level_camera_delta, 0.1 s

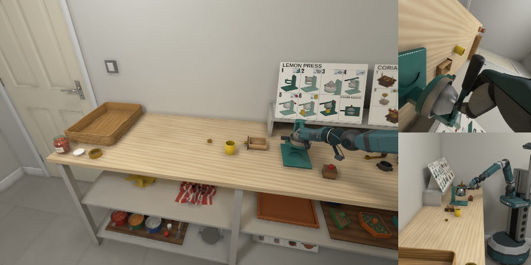R 461 547 858, 19 37 91, -98 0 21, 3, tips 15 33 124, 16 57 125, 7 45 63. Base. Camera 725, -2 53 85, 100 3 0

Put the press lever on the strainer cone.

R501501500500501500497t502507498i502492497m500500500 B500500500
